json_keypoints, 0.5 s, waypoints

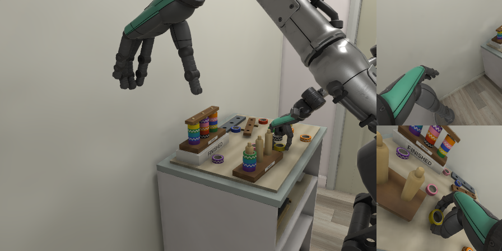R 426 -252 29, 0 -1 -100, 99 -12 1, 38, tips 15 16 124, 23 69 126, 6 70 125, -10 40 66, -22 39 59. L 405 437 422, 0 0 -100, -100 0 0, 96, tips 15 12 123, 21 -106 124, 4 -106 125, -13 -107 122, -28 -104 102. Base. Camera 105 811 532, 53 -77 -36, -83 -55 -5
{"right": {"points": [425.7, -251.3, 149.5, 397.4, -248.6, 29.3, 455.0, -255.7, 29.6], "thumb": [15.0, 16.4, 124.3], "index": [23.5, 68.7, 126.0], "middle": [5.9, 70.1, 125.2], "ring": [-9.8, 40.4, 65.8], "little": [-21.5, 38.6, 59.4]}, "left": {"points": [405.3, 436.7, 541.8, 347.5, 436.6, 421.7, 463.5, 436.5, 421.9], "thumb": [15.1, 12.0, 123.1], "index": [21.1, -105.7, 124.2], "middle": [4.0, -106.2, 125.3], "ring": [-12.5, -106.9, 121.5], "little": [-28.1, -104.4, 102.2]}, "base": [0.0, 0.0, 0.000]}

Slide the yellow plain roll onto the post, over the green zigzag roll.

{"right": {"points": [429.7, -238.0, 239.5, 409.2, -235.8, 119.6, 448.8, -240.8, 119.4], "thumb": [16.2, 36.1, 121.1], "index": [22.7, 62.0, 123.5], "middle": [6.0, 59.9, 122.3], "ring": [-9.8, 40.4, 61.2], "little": [-20.4, 39.8, 56.1]}, "left": {"points": [406.1, 436.4, 542.6, 348.2, 436.5, 422.6, 464.2, 436.4, 422.6]}, "base": [0.0, 0.4, 0.000]}
